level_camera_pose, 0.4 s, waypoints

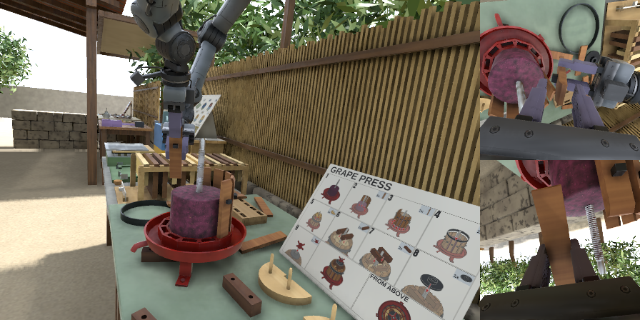R -170 135 766, 13 49 -86, 99 -1 14, 33. L -165 61 728, -5 91 40, -13 -41 90, 40. Base. Camera 396, 2 18 98, 100 -9 0
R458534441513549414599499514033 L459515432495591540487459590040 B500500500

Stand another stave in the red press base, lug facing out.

R458534441513549414599499514000 L459516432495591541487459590000
